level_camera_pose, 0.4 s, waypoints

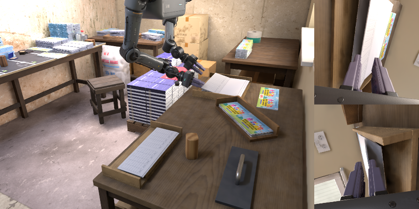R 263 557 1442, 86 26 -44, -23 96 12, 13. L 286 517 1593, 76 52 -40, 46 -85 -25, 22. Base. Camera 619, -1 43 90, 100 3 0
R566639610586526456477596512013 L571629648576552460546415475022 B500500500

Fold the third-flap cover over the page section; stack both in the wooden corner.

R566640610580543459462590520013 L572630648
